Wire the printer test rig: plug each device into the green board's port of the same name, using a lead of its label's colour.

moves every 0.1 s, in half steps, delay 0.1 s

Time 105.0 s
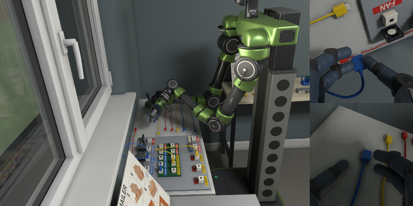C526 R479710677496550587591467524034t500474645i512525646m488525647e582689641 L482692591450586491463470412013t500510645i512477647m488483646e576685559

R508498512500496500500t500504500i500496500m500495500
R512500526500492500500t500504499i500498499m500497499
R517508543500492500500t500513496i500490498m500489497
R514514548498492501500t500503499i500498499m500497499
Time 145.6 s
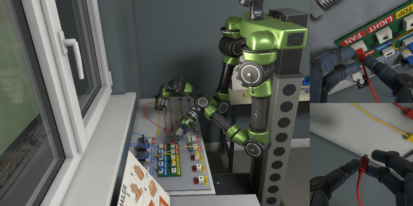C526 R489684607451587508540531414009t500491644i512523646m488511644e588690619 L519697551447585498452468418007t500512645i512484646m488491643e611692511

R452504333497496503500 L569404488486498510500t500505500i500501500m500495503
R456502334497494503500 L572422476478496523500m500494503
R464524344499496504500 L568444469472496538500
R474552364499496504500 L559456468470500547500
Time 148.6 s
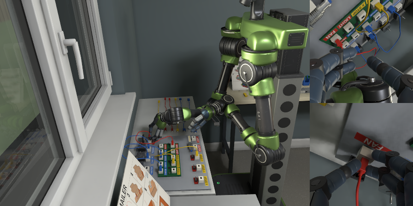C526 R480708571446584503542530415009t500491644i512523646m488511643e582686607 L535681543421558482467435432015t500517645i512485646m488485646e616687490

R501514504
R501506504
hold
hold
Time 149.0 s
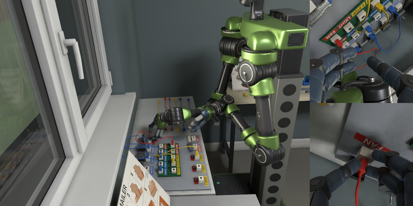C526 R480708571447584503543530415009t500491644i512523646m488511643e582686607 L535681543421558482467435432015t500517645i512485646m488485646e616688490

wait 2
R501504502t500508496m500489495 Lt500506500i500494500m500494500
R502498501t500499500m500499500
R506488500t500498500i500502500m500501500
R513474500t500497500i500503500m500502500
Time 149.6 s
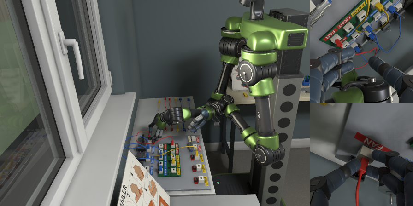C526 R480707571447585504543530415012t500489644i512523646m488513644e582686607 L535681543421558482467435432025t500522645i512480646m488480646e616688490

R523452499t500497500i500505500m500503500 L503498497496502499500
R533430498i500502500m500503500 L503498491489506499500
R546406499t500492500i500499500m500503501 L504496480476510497500
R554388507501498498500t500492501i500496500m500504502 L501496475464516492500
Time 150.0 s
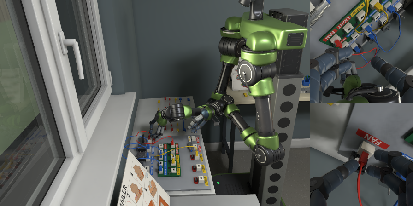C526 R484698570447585504543530415019t500485644i512527646m488516644e582686606 L535681542421558481465431436027t500523645i512479646m488479646e617687488

R553388536502490491500t500493501i500495500m500504502 L490498482452520487500
R545402574502478485500t500496501i500496500m500504502 L474500497444524481500
R534426613504466480500 L449502526441524476500
R524446637509458481500m500502501 L427502549441520472500
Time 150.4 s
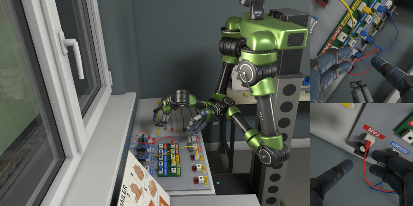C526 R492681579453588499553528420025t500478645i512522646m488520646e583687609 L531681540424559474451421463027t500523645i512479646m488479646e619686488

R521456648512456486500 L411496564443516469500
R521458648516454491500 L401486567445512469500
R525454647521456494500 L399478561444510467500
R528450642527458494500 L402474556444508467500
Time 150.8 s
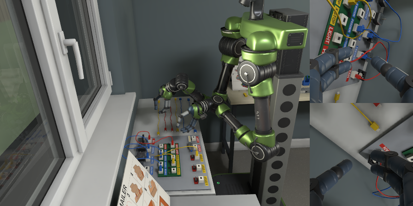C526 R495674603460592495574529439026t500478645i512521646m488521647e586689619 L516680550433562459435424493027t500523645i512479646m488479646e611692509

R527446640533464492500 L405476558443508463500
R526446634541466490500 L408480563444508460500
R521448632545470484500 L412492574448510457500
R517452626551474481500 L415506584451510454500
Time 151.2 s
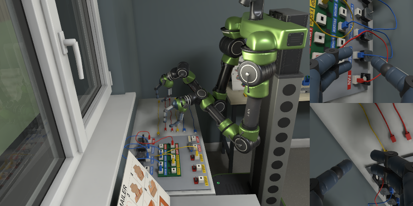C526 R499667623465593504584534458026t500478645i512521646m488521647e584689624 L503677558443560444422439515027t500523645i512479646m488479646e596692529

R513456621554476478500 L422520596455510449500
R512460616557478475500 L430532607459510446500
R511462612557478475500 L442542613464510444500
R509464608557480473500 L453548616468510443500
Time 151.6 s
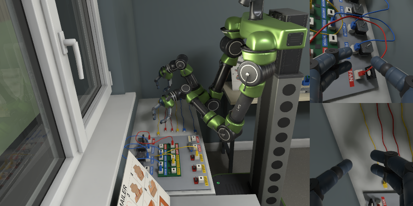C526 R501659646476592531594531483026t500478645i512521646m488521647e576687627 L489682576459557429409474532027t500523645i512479646m488479646e580685548

R506466598549482475500 L467550614470508442500
R504470584541486477500 L481552610471508440500
R504478561530490483500 L496558599472506442500
R504484541521494487500 L509564585475504443500
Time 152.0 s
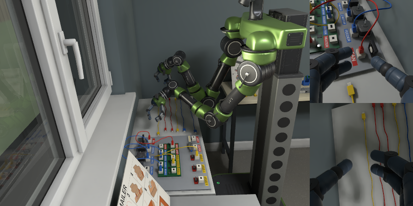C526 R502654662484584551598520498026t500478645i512521646m488521647e572685630 L485691594475555420408512537027t500523645i512479646m488479646e568672565

R502490520513496494500 L518574561478502454500
L520580540486502467500
L516580518492500481500
L511568507497500490500
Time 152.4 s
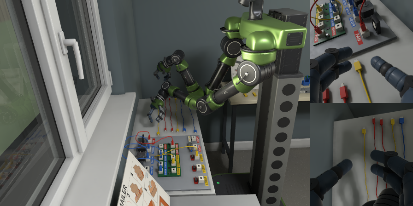C526 R502653664485582555598517501026t500478645i512521646m488521647e571685631 L487702603485550415413534535027t500523645i512479646m488479646e562661575

L506544500
L504524499
hold
hold
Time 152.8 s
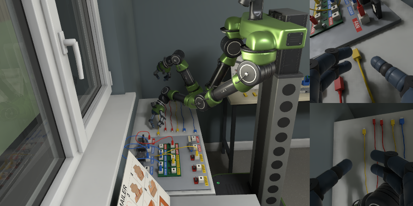C526 R502653664485582556598517501026t500478645i512521646m488521647e571685631 L488709603487549414414537535027t500523645i512479646m488479646e561659576

L501498498
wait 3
R503498497 L501498496
hold
hold
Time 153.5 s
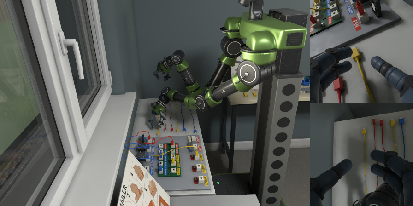C526 R502653664485582556598517501026t500478645i512521646m488521647e571685631 L488709603487550414414537535027t500523645i512479646m488479646e561659576

hold
L508498485t500498500i500502500m500502500
R501498498 L512500471502498499500t500494498i500505499m500505499
L515508454t500498500i500502500m500502500
L512516444500496500500t500492497i500506498m500506498
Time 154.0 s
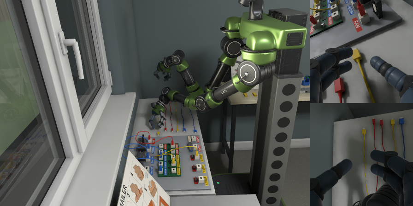C526 R502653664485582556598517501026t500478645i512521646m488521647e571685631 L489710600487551415414537535020t500519644i512482646m488482646e563664573

L509522453t500502501i500499500m500499500
L505524469t500502501i500499501m500499501
L504522484
L502516491
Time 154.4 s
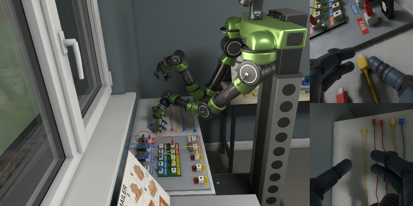C526 R502653664485582556598517501026t500478645i512521646m488521647e571685631 L490713594488550414413537533021t500519645i512482646m488482646e565668568

L501510496
hold
hold
L503504497t500502501
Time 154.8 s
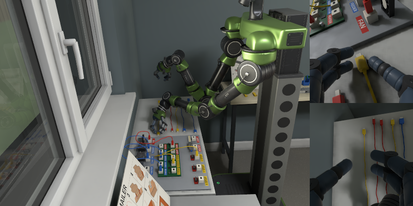C526 R502653664485582556598517501026t500478645i512521646m488521647e571685631 L490714593488550414413537533021t500519645i512481647m488481647e565668568

R501498498
Lt500503502
Lt500502501i500496500m500518494
Lt500496501m500520492
Lt500479494m500520491
Lt500476491m500519489
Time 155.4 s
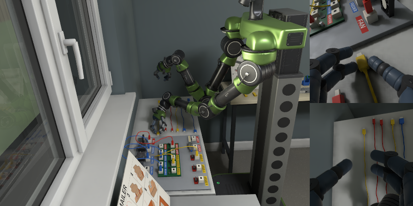C526 R502653664485582556598517501026t500478645i512521646m488521647e571685631 L490714594488550414413536533016t500518646i512478647m488492643e565668568

hold
Lt500483492m500523488
hold
Lm500524487
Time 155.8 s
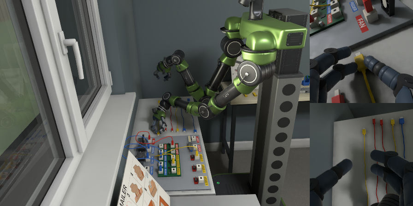C526 R502653664485582556598517501026t500478645i512521646m488521647e571685631 L490715593488550414413537533012t500512645i512477647m488489644e565668568

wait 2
L502482493506494505500
L501466489514488511500
L499456484525478520500
R501500498 L500458479533470526500
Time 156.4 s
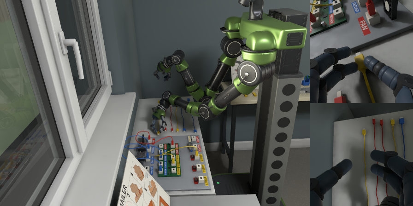C526 R502653664485582556598517501026t500478645i512521646m488521647e571685631 L490711592490555417410531531012t500512645i512477647m488489644e566670566

R497514503505496496500 L501466475541462532500
R492532509512494490500 L500474473544458537500
R485554519516490485500 L498480473547456538500
R477570528521486481500 L498482473547456538500
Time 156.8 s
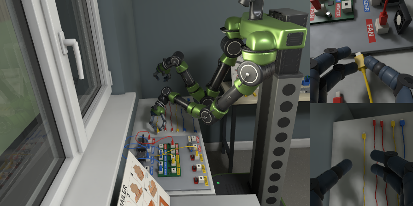C526 R500659666487579560599512506026t500478645i512521646m488521647e574686631 L490707588495574433401504511012t500512645i512477647m488489644e567674560

R474582537521484479500 L499482475547458538500
R470590540522482477500 L501482475547458540500
R470594538524480474500 L503478476549458539500
R472596531525480472500 L504474478549458539500
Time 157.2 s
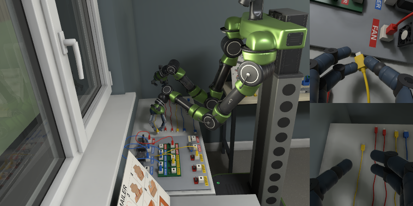C526 R496672672491573567599498515026t500478645i512521646m488521647e582689631 L489705585492587452402484489012t500512645i512477647m488489644e570679554

R477594520527478471500 L506472479549458539500
R481590508529478472500 L509470483547458540500
R486586494532478474500 L513470488545456539500
R489584484534478473500 L513468496545454539500
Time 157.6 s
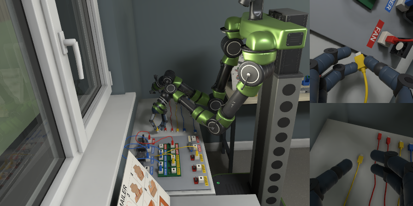C526 R492688675494561579594477525026t500478645i512521646m488521647e587690630 L490700583478595477415470456012t500512645i512477647m488489644e574683548

R492584481529480479500 L514470506543454539500
R495586483524484482500 L514472512541452538500
R498580486516490489500 L511474522537450539500
R502568491508494493500 L507476525534450538500
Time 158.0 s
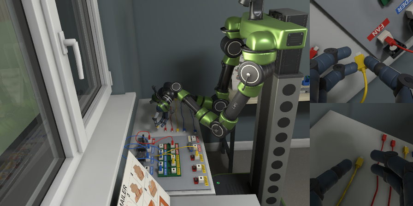C526 R491700673493551586589465529026t500478645i512521646m488521647e593691629 L492695585464593489435467431012t500512645i512477647m488489644e578684546

R503556495 L506480525527456534500
R503544497 L505482524521464527500
R501528498 L505488515514476519500
hold
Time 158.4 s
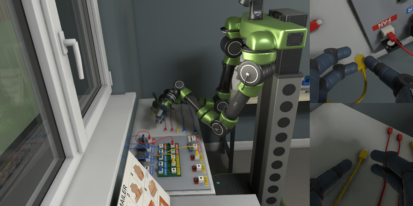C526 R491709672492550586588463529026t500478645i512521646m488521647e595692629 L492692590450586492459468414012t500512645i512477647m488489644e579684549

hold
hold
hold
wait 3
L502500499
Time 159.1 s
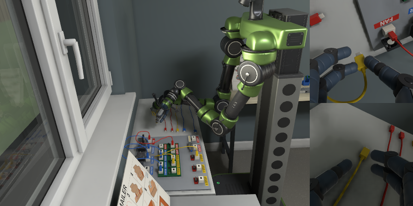C526 R491709672492550586588463529026t500478645i512521646m488521647e595692629 L492692590449586492460468414012t500512645i512477647m488489644e579684549

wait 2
R502502514500504500500t500502500i500499500m500498500
R502506529502508499500t500511496i500492498m500491497
R501510546502512501500t500503499i500498500m500498499
R501514552502514501500t500511496i500491497m500491497
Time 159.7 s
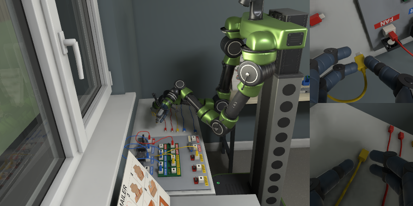C526 R491710676495550586589463526015t500485643i512517645m488516645e594692629 L492693590449586492460469414012t500512645i512477647m488489644e579684549

R503518545501512502500t500496502i500501501m500503501
R503520530500508500500
R503520516m500505502
R502514508
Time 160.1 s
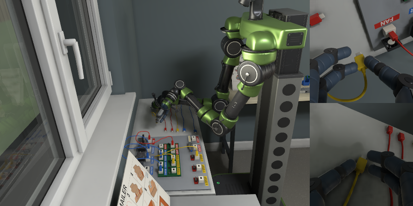C526 R491714682500550587591463521019t500482645i512517646m488518646e592691630 L492693590449586492460468414012t500512645i512477647m488489644e579684549

hold
hold
R502504499
Rt500498501
hold
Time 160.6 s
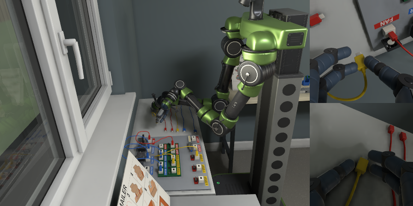C526 R491714683500549587591464521019t500482645i512518646m488519646e592691630 L492693590449586492460469414012t500512645i512477647m488489644e579684549

Rt500497501
Rt500499500i500505500m500482494
Rt500505500m500480491
Rt500519495m500480491
Rm500481489
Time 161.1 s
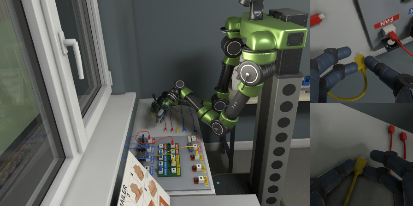C526 R491715683500550587591463521013t500485645i512522646m488510643e592691630 L492693590449586492460469414012t500512645i512477647m488489644e579684549

hold
Rt500514495m500479488
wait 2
Rt500514495
hold
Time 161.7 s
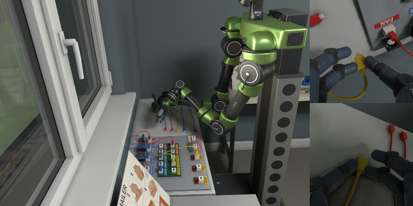C526 R491715683500550587591463521013t500487646i512523646m488511644e592691630 L492693590449586492460469414012t500512645i512477647m488489644e579684549

hold
Rt500519492
Rt500520491
hold
Rt500518492m500477487
hold
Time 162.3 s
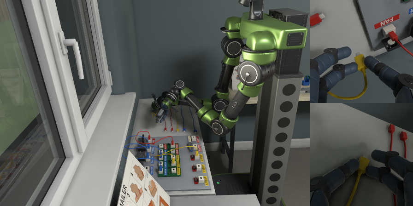C526 R491715683500550587591463521011t500489645i512523646m488512644e592691630 L492693590449586492460469414012t500512645i512477647m488489644e579684549

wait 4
R502482493495504506500 L503492495
R500464487491510511500 L502484491
R498450473482520522500 L502476485
R497448461476528530500 L502472480501502502500
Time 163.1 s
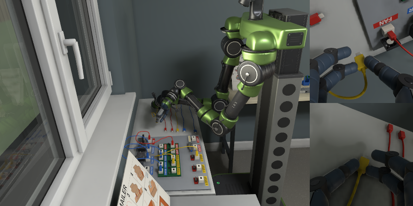C526 R491711681501554584593469518011t500489645i512523646m488512644e591691630 L492691589449586492460468414012t500512645i512477647m488489644e579684549

R493454450470534538500 L503468476502502501500
R491460442465538542500 L504466472502502501500
R489464436463538544500 L504466465502502501500
R487466435461540545500 L504466459
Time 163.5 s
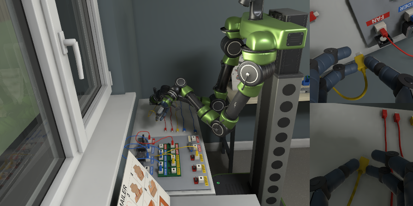C526 R489705672503569572600493503011t500489645i512523646m488512644e588690629 L492686585449586494459469414012t500512645i512477647m488489644e579684547

R484466432461538545500 L505470453501502504500
R484466432461540545500 L505472448501502502500
R481464430461538545500 L504478444501502502500
R484462432461540545500 L506482444502502501500
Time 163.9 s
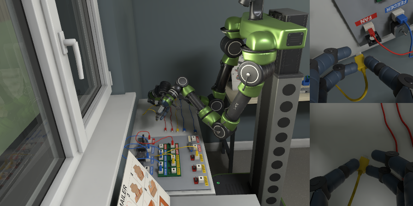C526 R486700661498583555596516479011t500489645i512523646m488512644e584689628 L493681577448585495458470414012t500512645i512477647m488489644e580686543

R484458432461540545500 L506486442
R486454431463540544500 L506490442501502502500
R488450433463540544500 L504494444
R491452434463542544500 L503496447
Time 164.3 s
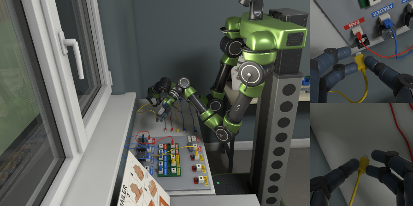C526 R483693650486591538583532454011t500489645i512523646m488512644e582689626 L493679568447585496458470415012t500512645i512477647m488489644e582688538

R492454438461542545500 L504496451
R492458440461542545500 L506498457
R492462440461540545500 L505498461500502500500
R492466444463538543500 L504498465
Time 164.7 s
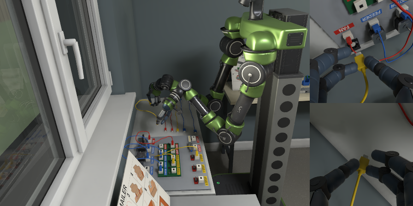C526 R481686639469592523559538429011t500489645i512523646m488512644e581688624 L494679561447585496457470415012t500512645i512477647m488489644e584689534

R492472452467532537500 L503498470
R493476462474526531500 L505500474
R497484476483516520500 L503500482
hold
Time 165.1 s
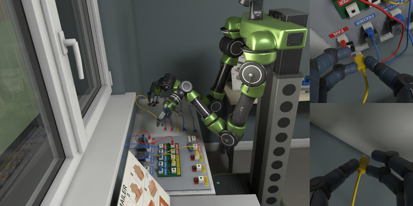C526 R480682632455588514540534415011t500489645i512523646m488512644e581688623 L494679556447585497457470415012t500512645i512477647m488489644e586690532

hold
hold
hold
B498502500
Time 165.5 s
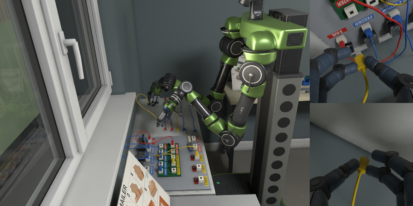C526 R480682632454588514539534414011t500489645i512523646m488512644e581688623 L494679556447585497457470415012t500512645i512477647m488489644e586690532

B491508500
B482516500
R507494494 L507496494502500501500 B472525500
B464532500
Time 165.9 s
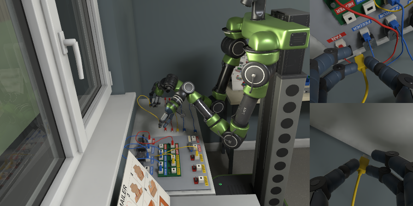C526 R486682626454588513539533414011t500489645i512523646m488512644e588688617 L500679550447585496457470415012t500512645i512477647m488489644e593690526

B457538500
B453542500
B451544500
B451544500
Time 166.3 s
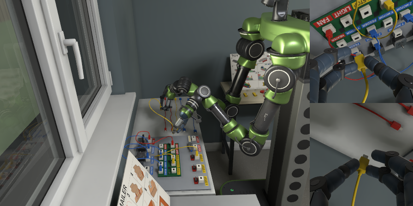C526 R505682608454588514539534414011t500489645i512523646m488512644e606688599 L519679532447585497457470415012t500512645i512477647m488489644e611690508

B452543500
B456540500
B462534500
L501500502 B470527500
